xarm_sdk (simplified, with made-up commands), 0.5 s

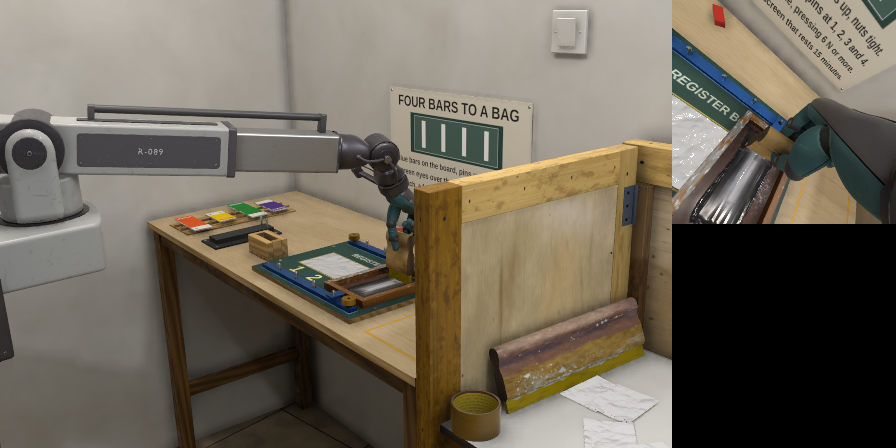R 752 -172 100, -21 0 -98, 98 0 -21, 10, tips 15 32 122, 24 56 122, 6 58 122, -8 28 65, -17 31 57. Base. Camera -258 -1422 645, 53 79 -29, 82 -57 -4
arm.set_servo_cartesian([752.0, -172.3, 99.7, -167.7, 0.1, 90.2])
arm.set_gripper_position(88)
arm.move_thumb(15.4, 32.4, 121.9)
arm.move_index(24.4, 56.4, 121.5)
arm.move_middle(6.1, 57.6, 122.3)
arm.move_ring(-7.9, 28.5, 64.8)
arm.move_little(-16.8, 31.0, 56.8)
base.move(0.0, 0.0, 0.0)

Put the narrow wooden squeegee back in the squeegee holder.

arm.set_servo_cartesian([707.4, -171.8, 95.3, -166.9, 0.1, 90.2])
arm.set_gripper_position(0)
arm.move_thumb(18.8, 61.0, 108.7)
arm.move_index(21.3, 43.6, 116.9)
arm.move_middle(5.1, 43.5, 116.2)
arm.move_ring(-8.1, 28.5, 63.2)
arm.move_little(-16.1, 30.2, 58.5)
base.move(-0.1, 0.0, 0.0)
